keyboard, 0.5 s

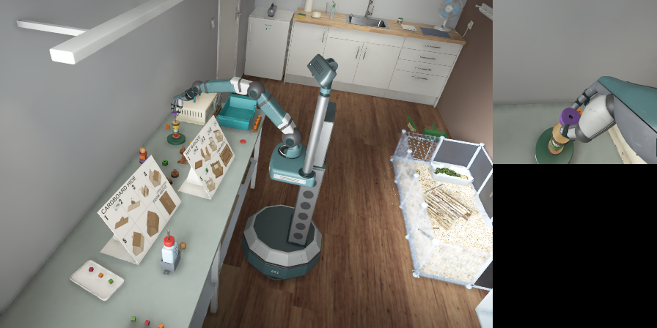R -361 1082 1929, -29 92 -27, -68 0 73, 21, tips 14 21 124, 15 69 125, 6 45 63. Base. Camera 2074, 5 60 80, 100 -8 0

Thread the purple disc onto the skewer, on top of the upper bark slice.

> f7 x15
